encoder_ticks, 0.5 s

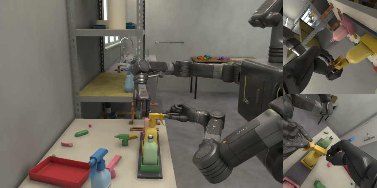R joints 88 44 -81 86 117 -75 -61, 486 -154 195, 4 0 -100, -16 99 0, 0, tips 16 44 124, 24 54 125, 6 51 125, -10 41 61, -22 40 55. L joints 52 -1 -97 110 -41 -83 -10, 385 -164 187, 99 16 5, -16 99 0, 8, tips 15 -34 125, 24 -59 126, 6 -55 125, -10 -40 62, -21 -39 56. Torso joints 297. Base. Camera 481 855 564, 2 -97 -26, -100 -2 0
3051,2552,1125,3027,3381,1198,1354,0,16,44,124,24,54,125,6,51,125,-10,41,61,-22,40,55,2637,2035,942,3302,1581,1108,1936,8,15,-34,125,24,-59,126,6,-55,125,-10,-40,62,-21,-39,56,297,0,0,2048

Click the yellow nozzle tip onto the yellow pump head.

3051,2552,1125,3026,3381,1198,1354,0,16,47,123,23,52,124,6,48,124,-10,41,61,-22,40,55,2638,2035,943,3300,1582,1109,1937,0,17,-54,116,22,-46,121,5,-46,120,-10,-41,57,-21,-40,52,297,0,0,2048
